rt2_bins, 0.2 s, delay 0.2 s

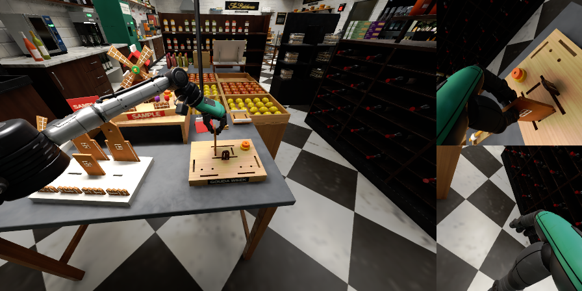R 278 -487 293, 1 0 -100, 78 -62 1, 96, tips 15 -12 123, 21 106 124, 4 106 125, -13 107 122, -28 104 102. L 623 -35 146, 20 -5 -98, -3 100 -5, 2, tips 15 -37 124, 25 -53 125, 7 -54 125, -10 -43 56, -22 -41 51. Base. Head -4 30. Camera 164 -7 448, 77 -7 -63, -8 -100 1

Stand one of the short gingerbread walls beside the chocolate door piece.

0 128 128 128 128 128 128 0 128 128 128 128 128 128 128 128 128 128 128 128 128 128 128 128 128 125 128 128 129 255 128 128 128 128 128 128 128 128 128 128 128 128 128 128 128 128 128 128 128 128
